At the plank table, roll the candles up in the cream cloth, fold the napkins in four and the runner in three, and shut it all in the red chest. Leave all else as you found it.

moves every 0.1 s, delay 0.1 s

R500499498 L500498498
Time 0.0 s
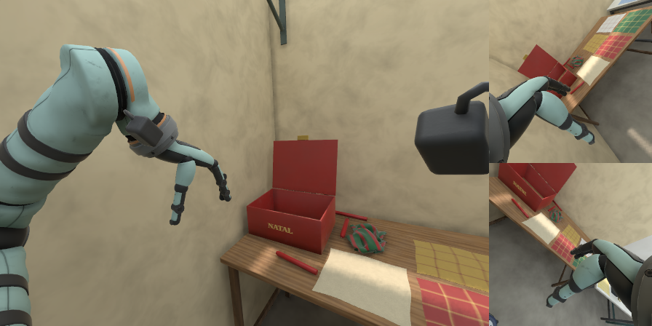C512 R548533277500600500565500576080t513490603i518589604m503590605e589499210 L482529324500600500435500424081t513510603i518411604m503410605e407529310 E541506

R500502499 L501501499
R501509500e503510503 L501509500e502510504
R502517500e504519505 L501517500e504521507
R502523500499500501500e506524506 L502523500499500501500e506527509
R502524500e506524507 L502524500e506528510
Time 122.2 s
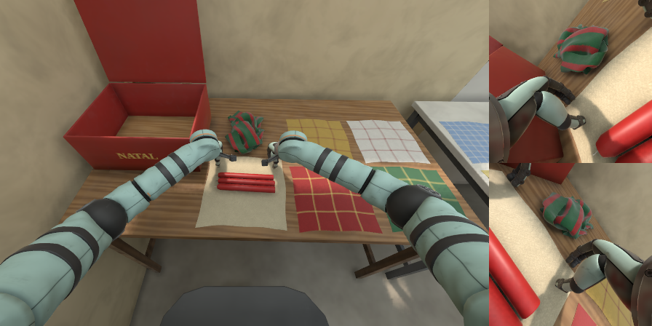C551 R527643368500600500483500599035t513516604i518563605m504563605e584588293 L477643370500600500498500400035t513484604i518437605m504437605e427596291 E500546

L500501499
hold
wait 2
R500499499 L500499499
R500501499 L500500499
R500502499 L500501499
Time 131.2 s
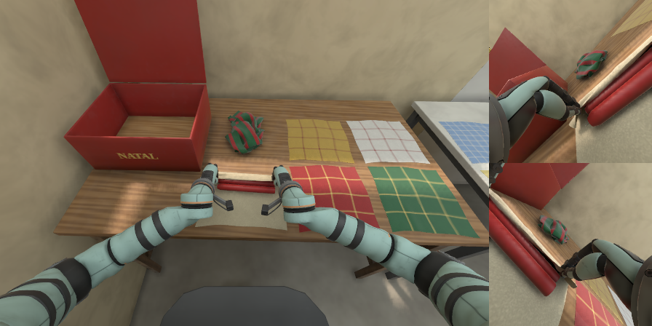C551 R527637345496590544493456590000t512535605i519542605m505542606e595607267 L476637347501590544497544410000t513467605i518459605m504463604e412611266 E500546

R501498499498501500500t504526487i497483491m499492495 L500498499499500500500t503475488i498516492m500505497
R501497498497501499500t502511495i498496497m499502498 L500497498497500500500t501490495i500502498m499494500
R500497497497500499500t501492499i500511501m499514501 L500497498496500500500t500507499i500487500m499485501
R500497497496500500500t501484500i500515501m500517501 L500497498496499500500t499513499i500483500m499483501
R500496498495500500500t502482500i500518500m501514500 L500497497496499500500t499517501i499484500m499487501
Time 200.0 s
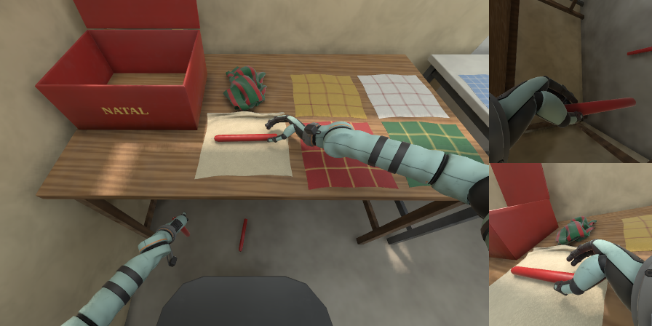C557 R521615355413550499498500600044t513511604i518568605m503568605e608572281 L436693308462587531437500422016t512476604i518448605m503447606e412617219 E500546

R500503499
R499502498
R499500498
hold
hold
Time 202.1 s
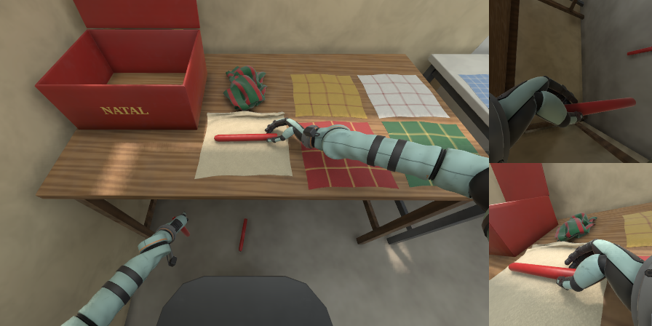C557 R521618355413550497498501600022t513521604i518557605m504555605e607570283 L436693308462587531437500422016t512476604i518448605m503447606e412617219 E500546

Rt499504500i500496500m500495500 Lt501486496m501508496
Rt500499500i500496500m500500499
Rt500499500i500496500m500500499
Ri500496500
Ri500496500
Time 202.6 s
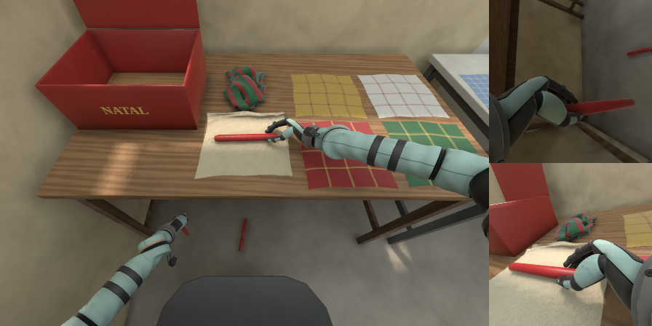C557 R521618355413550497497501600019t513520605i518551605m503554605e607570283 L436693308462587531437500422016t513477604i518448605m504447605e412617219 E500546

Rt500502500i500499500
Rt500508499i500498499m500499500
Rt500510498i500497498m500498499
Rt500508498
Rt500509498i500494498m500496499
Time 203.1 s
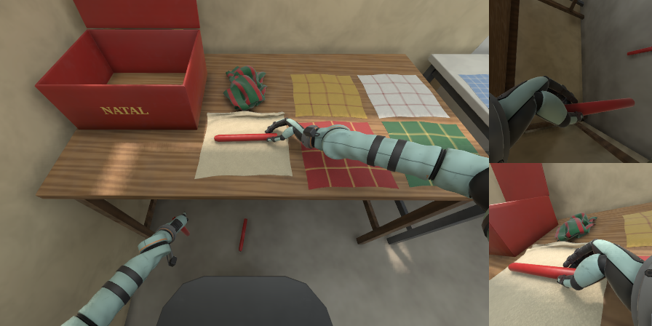C557 R521618355413550497497501600017t513523604i518551605m503554605e607570283 L436693308462587531437500422016t513477604i518449605m504447605e412617219 E500546

Rt500510498i499493498
Rt500511497m500495499
Ri499493498
R498498498e499507498
R491493496500498497500e497527489
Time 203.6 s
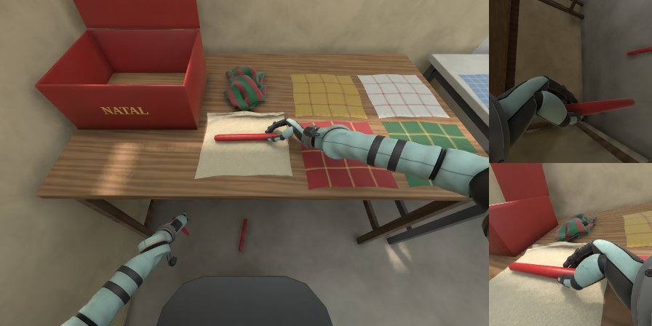C557 R521617355413550497497501600015t513523604i518550605m503553605e607571283 L436693308462587531437500422016t513477604i518449605m504447605e412617219 E500546

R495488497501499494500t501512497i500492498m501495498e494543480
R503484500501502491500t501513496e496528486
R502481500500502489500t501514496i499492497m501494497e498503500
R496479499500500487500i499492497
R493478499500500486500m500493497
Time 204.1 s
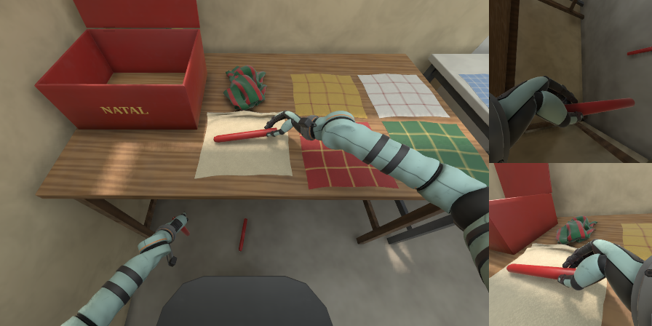C557 R519610354424565497498501600014t513524604i518548605m504553605e605580279 L436692308462587531437500422016t513477604i518449605m504447605e412617219 E500546

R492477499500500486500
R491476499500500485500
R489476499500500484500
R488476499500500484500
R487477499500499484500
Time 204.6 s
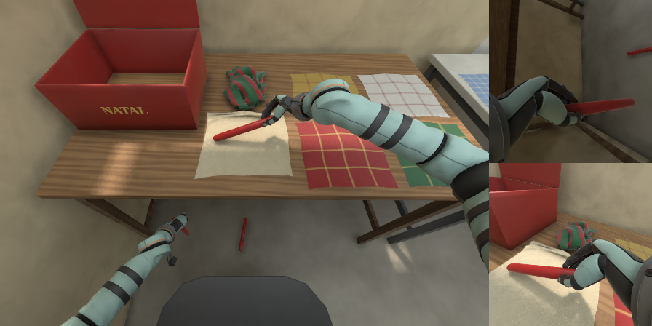C557 R515598355446584498499502600003t513530603i517544603m503550604e600568289 L436692308462587531437500422016t513477604i518449605m504447605e412617219 E500546

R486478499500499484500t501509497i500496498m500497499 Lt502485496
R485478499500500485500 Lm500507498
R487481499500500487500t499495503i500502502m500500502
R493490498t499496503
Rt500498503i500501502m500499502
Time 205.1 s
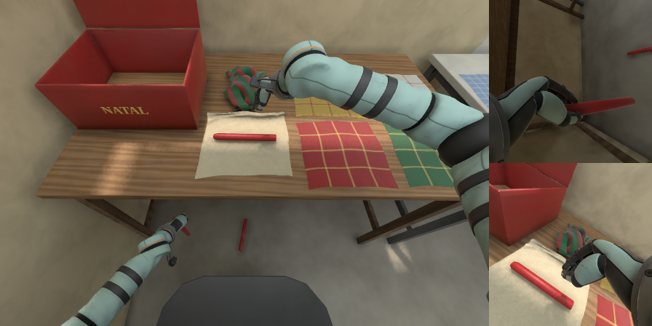C557 R509589354467594497499502600001t512532603i517545605m503547604e591557298 L436693308462587531437500422016t513477604i518448605m504447606e413617219 E500546

Rt500502501i500497501m500497501
Ri500498500m500498500
R502500499501500502500t500493500i500509500m500508500
R504504499502500506500t500487500i500514500m500514500
R507508498502500510500t500482500i500520500m500518500
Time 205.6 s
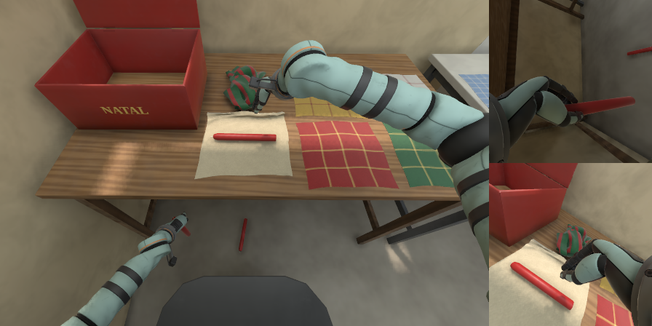C557 R510591354463593498498501600010t512528605i517549606m503552605e592559296 L436692308462587531437500422016t514477604i518448605m504447606e412617219 E500546

R509509498503500513500t500484500i500516499m500514500
R510510498504500513500i500511499m500510500
R510511498504500513500m500505500
R509511499504500513500
R508511499504500513500
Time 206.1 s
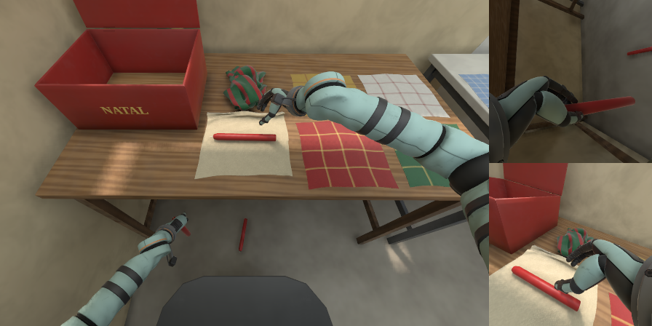C557 R514597354442581504499494600042t512512605i518566605m503567605e601570287 L436692308462587531437500422016t514477604i518448605m504447606e412617219 E500546

R508511498504500513500
R509511498504500513500
R509512499504500514500
R508512499504500514500
R507516498503500512500
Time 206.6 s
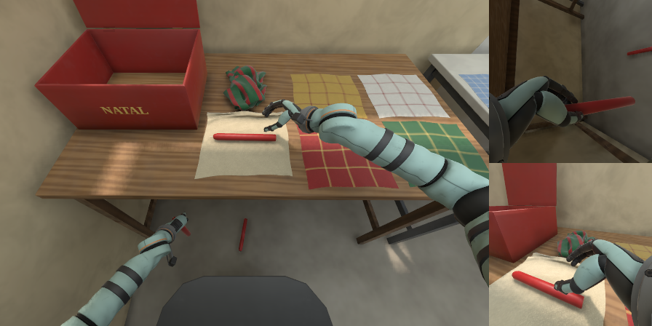C557 R518603354423564509501487599042t512512605i518567605m503567605e606581277 L436692308462587531437500422016t514477604i518448605m504447606e412617219 E500546

R506522499503500509500
R504523499502500506500
R501519499
R500512499
hold
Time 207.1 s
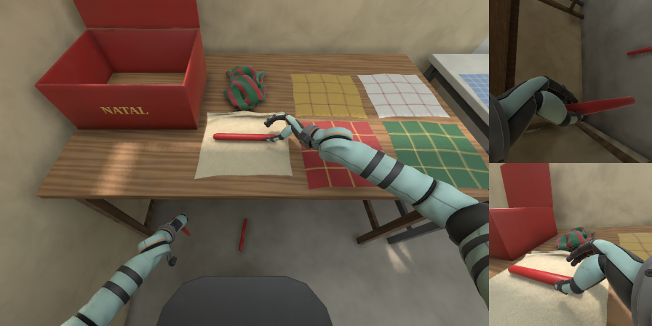C557 R520614354418555511502484599042t512512605i518567605m503567605e605588273 L436692308462587531437500422016t514477604i518448605m504447606e412617219 E500546

Lt500486496m500507497
hold
hold
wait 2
R501499500
hold
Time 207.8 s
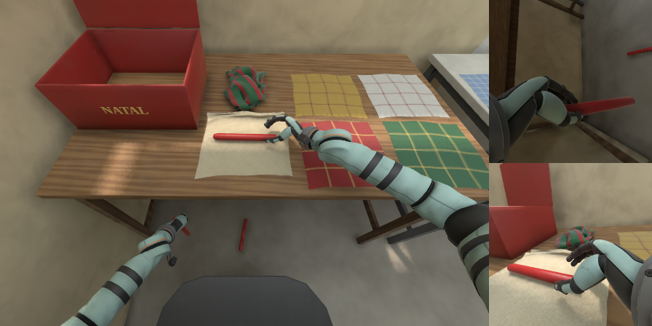C557 R520614354418556511502484599042t512512605i518567605m503567605e605588273 L436692308462587531437500422016t513477604i518448605m504447606e412617219 E500546

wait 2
R499499499
R499501499
R499502498
R499503498
R499504499
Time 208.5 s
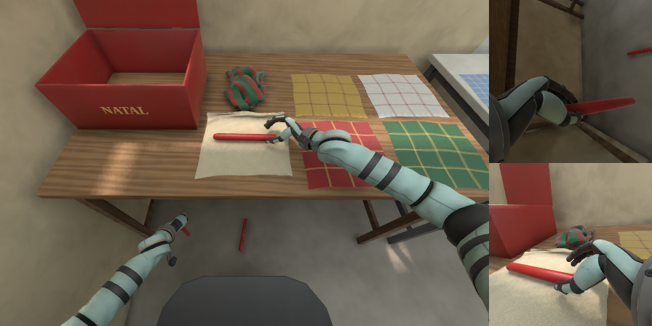C557 R520615354418556511502484599042t512512605i518567605m503567605e605588273 L436692308462587531437500422016t513477604i518448605m504447606e412617219 E500546

R499504499
R499503498
R500502498
R500500499
hold
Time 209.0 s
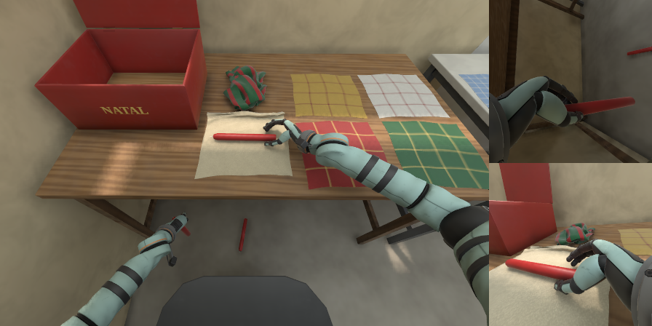C557 R519618354418556511502484599042t512512605i518567605m503567605e604589272 L436692308462587531437500422016t513477604i518448605m504447606e412617219 E500546

hold
Rt500503500
Rt500507500i500495500m500495500
R500499499
Rt500505500i500495500m500495500
Rt500505500i500495500m500495500
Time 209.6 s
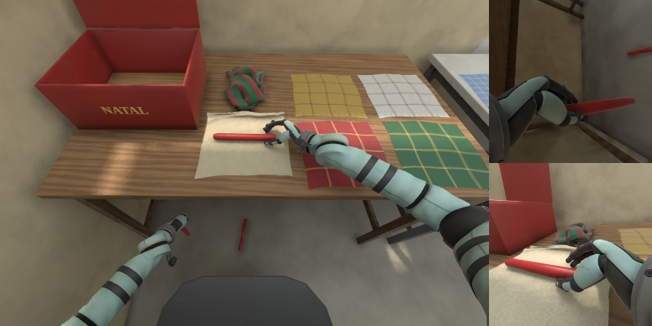C557 R519618354418556511502484599031t513518605i518562605m503562605e604589272 L436692308462587531437500422016t513477604i518448605m504447606e412617219 E500546

Rt500505500i500496500m500495500
Ri500496500m500495500
Rt500505500i500496500m500495500
Rt500505500i500496500m500495500
Rt500502500i500496500m500495500
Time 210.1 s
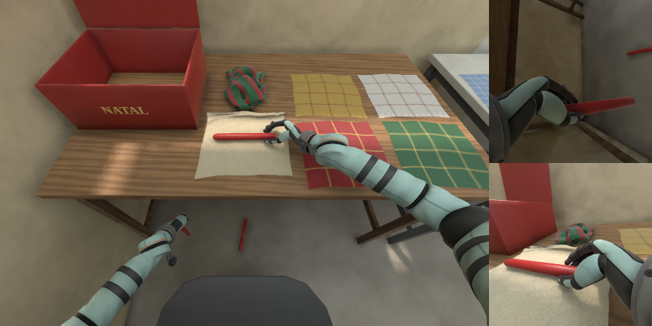C557 R519618354418556511502484599020t513523605i517556605m503556606e604589272 L436692308462587531437500422016t513477604i518448605m504447606e412617219 E500546

Rt500500499m500500499
Rt501507498m500498499
Rt501514496i500495498m500497498
Rt502518494i500492497m500495498
Rt501516495
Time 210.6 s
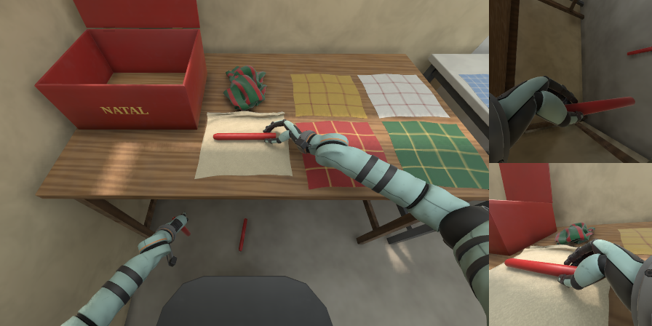C557 R519618354418556511502484599018t513525604i518555605m503555605e604589272 L436692308462587531437500422016t513477604i518448605m504447606e412617219 E500546

Rm500494498
Rt501514496i499491497
Rt501510498i499494499m501496499 Lt499486496
hold
hold
hold
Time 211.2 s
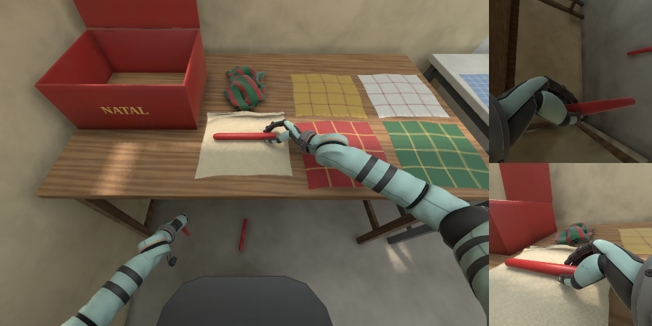C557 R519618354418556511502484599018t513525605i517556605m504556605e604589272 L436692308462587531437500422016t512477604i518448605m504447606e412617219 E500546

hold
R500496499500500498500
R500493499500500496500
R499491499500500495500t501511497i500493498
R498489499500500494500m500495498
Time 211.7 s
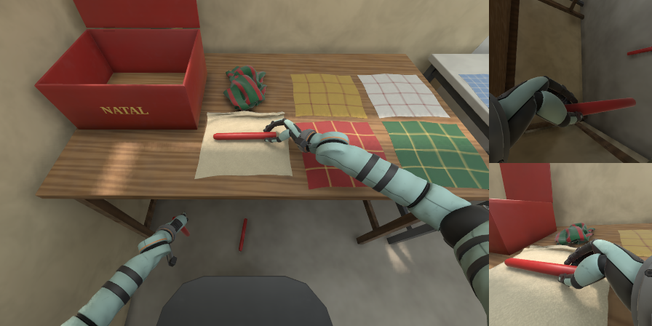C557 R519617354420559511502484599018t513525605i517556605m504556605e604589273 L436692308462587531437500422016t512477604i518448605m504447606e412617219 E500546

R498486499500500492500t501512496
R497483499500500490500
R496481499500500489500
R495480499500499487500
R493479498500499486500t501513496i500492497
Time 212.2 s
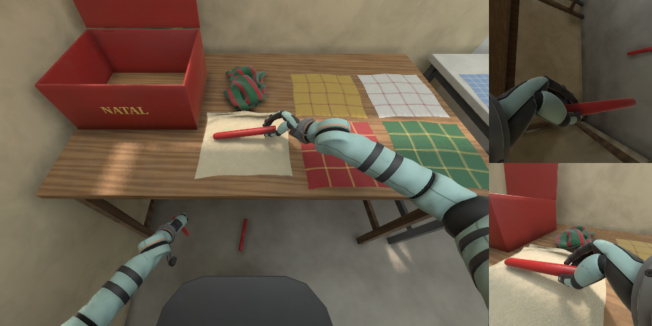C557 R518609354432572511499484599017t513525604i518555605m504555605e604583278 L436692308462587531437500422016t512477604i518448605m504447606e412617219 E500546

R492477499500500485500t501514496i500491497m500494498
R490477499500500484500 Lt501486496
R489477499500500485500
R489479499500500486500
R489481498500500487500
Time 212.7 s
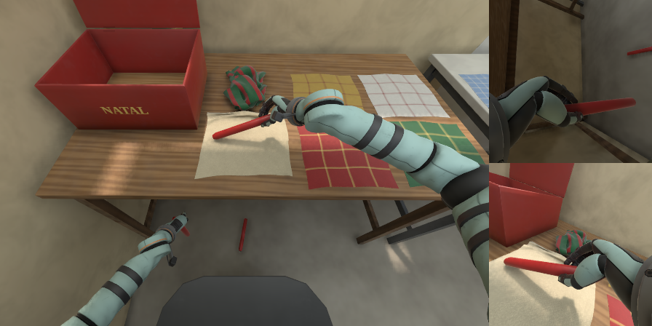C557 R514598354455589511494485599017t513525604i518555605m503555605e598572289 L436692308462587531437500422016t513477604i518448605m504447606e412617219 E500546

R490484499500500489500e485480517
R492488499500500491500
R496492499t500510497i499494498m500496498
hold
Rm500496499
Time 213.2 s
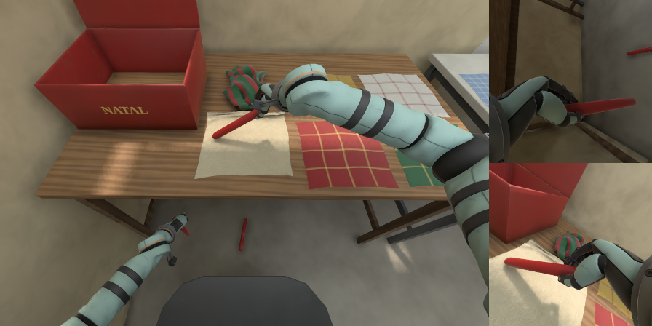C557 R510593354469595511492486599017t513525604i518555605m503555605e593566294 L436692308462587531437500422016t513477604i518448605m504447606e412617218 E500546

hold
hold
hold
R498495499500498496500t501512497i500493498m501495498
R497491499500496493500
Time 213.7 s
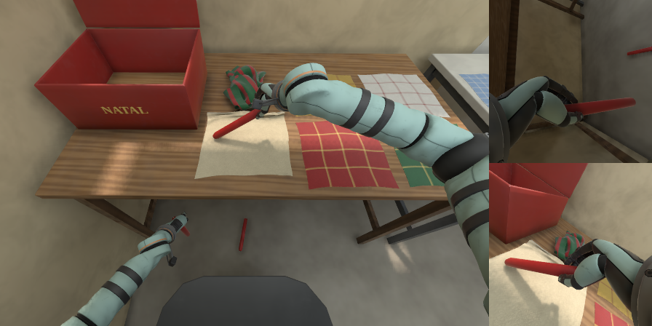C557 R510593354470595510492487599018t512525604i518555605m503555605e592565295 L436692308462587531437500422016t513477604i518448605m504447606e412617218 E500546

R495489500501495491500
R494487500501495489500t501513496
R494486500501495489500
R494487500501494489500
R495487500500494489500
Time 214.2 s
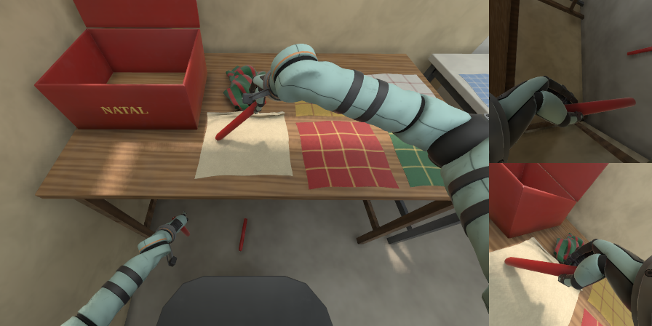C557 R508587355487599509480488597017t513525604i518555605m504555605e586557300 L436692308462587531437500422016t513477604i518448605m504447606e412617218 E500546

R494486499500494489500
R494486500501495489500 Lt502485496
R495487500501495489500
R495487500501494489500
R495487500501494489500
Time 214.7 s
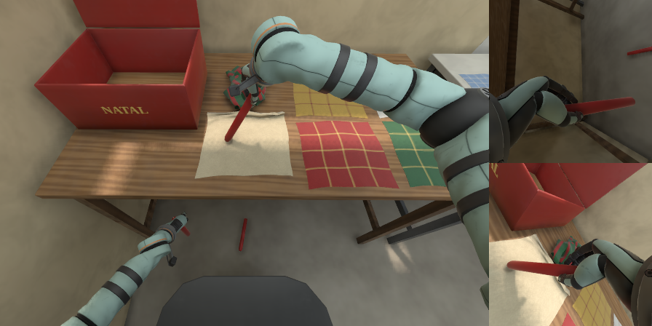C557 R505581355508599510467493594017t513525604i518555605m504555605e578549303 L436692308462587531437500422016t513477604i518448605m504447606e412617218 E500546

R495487498501495489500
R497487498501495489500
R500489495502494490500
R505490492503493490500
R509492490504492491500
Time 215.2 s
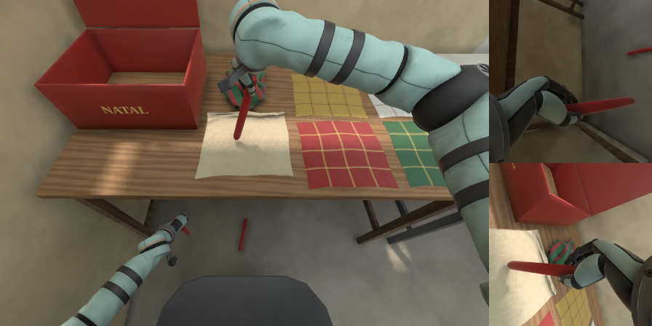C557 R504575354527595514456499590017t513525604i518555605m504555605e574542304 L436692308462587531437500422016t513477604i518448605m504447606e412617218 E500546

R512493487505492492500
R515494486505492492500
R516494485505492492500t502514496i499491498m500494498
R515495485505493492500t502516495i499490497
R515495486505493492500t502518494i499489496m500493497
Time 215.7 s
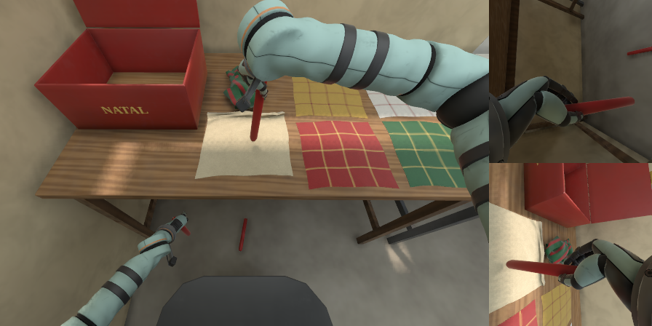C557 R512572348539588529442499581017t513525604i518555605m504555605e582540302 L436692308462587531437500422016t513477604i518448605m504447606e412617218 E500546

R512495489503495494500
R508496492502497496500
R504497495501498498500t501515495i499491497m500495498
Rt501512497i499493499m500496499
hold
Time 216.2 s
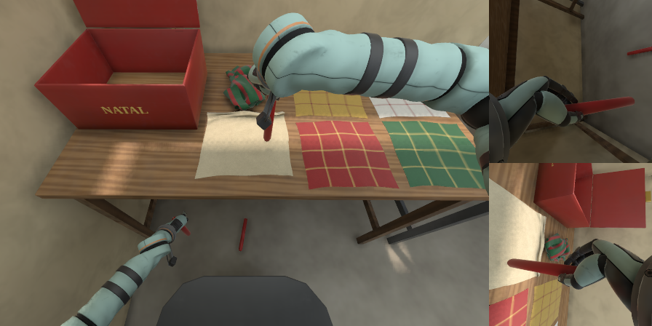C557 R516570344543583536436500577017t513525604i518555604m503554605e586539301 L436692308462587531437500422016t513477604i518448605m504447606e412617219 E500546

Ri500492498
B499500500
B493500500
Lt500486496 B480500500
B467500500
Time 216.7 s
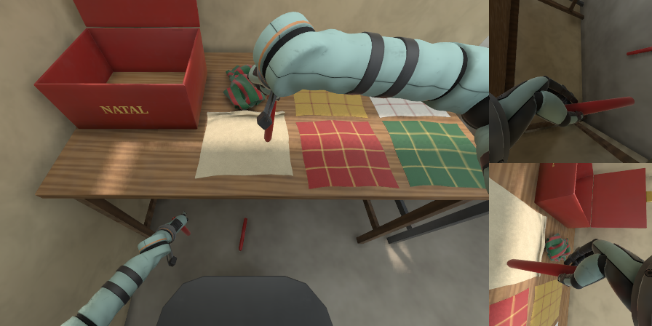C557 R516571343543583536436501577017t513525605i518555605m503555605e586539297 L436693307462587531437500422016t513477604i518448605m504447606e412617215 E500546

B456500500
B447500500
B442500500
B441500499
B444500499
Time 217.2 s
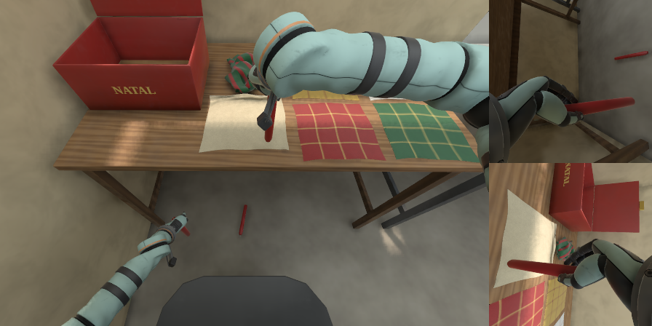C557 R516570344543583536436500577017t513525605i518555605m503555605e586539298 L436692308462587531437500422016t513477604i518448605m504447606e412617215 E500546

B450500500
B459500500
B470500500
B484500500
hold
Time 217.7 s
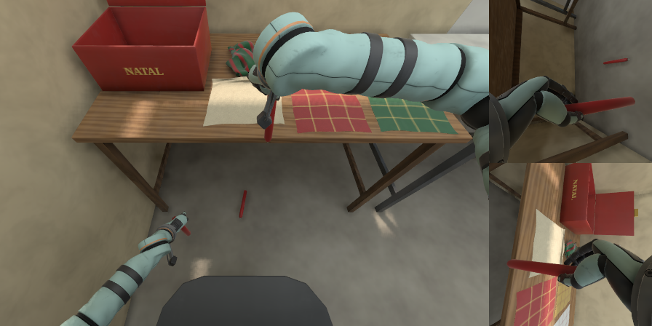C557 R516570345543582536436500577017t513525605i518555605m503555605e586540302 L436692310462587532437501422016t513477604i518448605m504447606e412618221 E500546

Rt500513496m501495498
hold
hold
hold
hold
